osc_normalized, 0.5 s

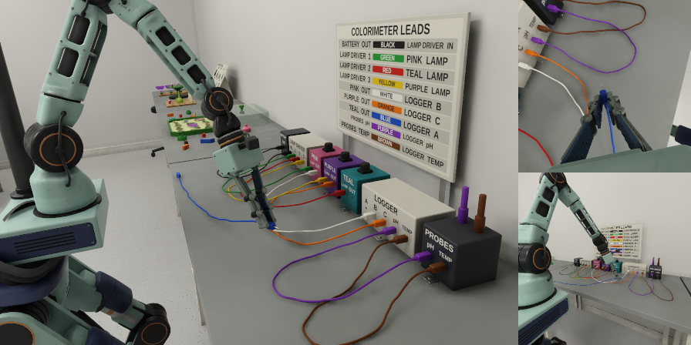R 461 -176 862, 23 -36 -90, -85 -53 0, 13. Base. Camera 233 -973 1266, 25 91 -33, 95 -29 -7

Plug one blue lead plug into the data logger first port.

[0.537, 0.064, 0.034, -0.005, 0.001, 0.579, 0.99, 0.000, 0.000, 0.000]
